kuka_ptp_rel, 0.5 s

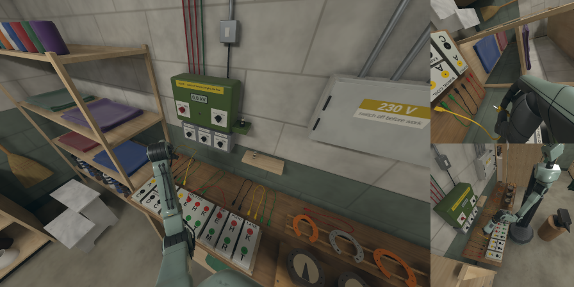R joints 42 33 109 -6 -89 -50, 546 -488 297, -10 -65 -75, 99 -16 1, 0, tips 22 43 128, 25 68 131, 8 54 76, -13 51 67. Torso joints 646. Base. Head -62 38. Camera 71 -77 839, 37 -70 -62, -88 -47 0

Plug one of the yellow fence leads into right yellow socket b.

PTP_REL {A1 -12.53, A2 0.83, A3 8.06, A4 -20.15, A5 2.02, A6 -7.47}
